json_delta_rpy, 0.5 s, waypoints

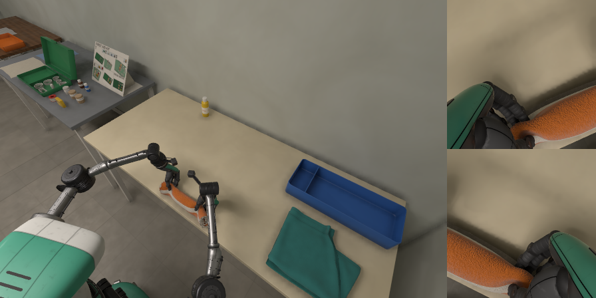R 623 -77 855, -50 26 -83, 86 1 -51, 15, tips 16 32 124, 21 62 124, 5 62 124, -13 60 122, -28 61 109. L 625 100 855, -48 -27 -83, -86 -2 51, 14, tips 16 -32 124, 21 -60 124, 4 -62 124, -13 -59 122, -27 -59 109. Base. Camera 304 -437 1761, 55 39 -74, 59 -80 1

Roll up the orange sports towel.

{"right": {"position": {"x": 13.4, "y": -0.1, "z": -6.0}, "rotation": {"roll": -0.3, "pitch": 11.6, "yaw": -0.3}, "grip": 0.00, "thumb": {"thumb_x": 0.1, "thumb_y": 10.0, "thumb_z": -3.1}, "index": {"index_x": -0.2, "index_y": -3.5, "index_z": -1.0}, "middle": {"middle_x": 0.0, "middle_y": -1.2, "middle_z": -0.3}, "ring": {"ring_x": 0.2, "ring_y": -0.4, "ring_z": 0.1}, "little": {"little_x": 0.0, "little_y": -0.1, "little_z": 0.0}}, "left": {"position": {"x": 13.7, "y": 0.5, "z": -6.6}, "rotation": {"roll": 0.0, "pitch": 12.2, "yaw": 0.4}, "grip": 0.01, "thumb": {"thumb_x": 0.6, "thumb_y": -9.3, "thumb_z": -2.8}, "index": {"index_x": -0.2, "index_y": 3.1, "index_z": -0.8}, "middle": {"middle_x": 0.1, "middle_y": 1.5, "middle_z": -0.5}, "ring": {"ring_x": 0.1, "ring_y": 1.4, "ring_z": -0.5}, "little": {"little_x": 0.0, "little_y": -0.4, "little_z": 0.0}}}
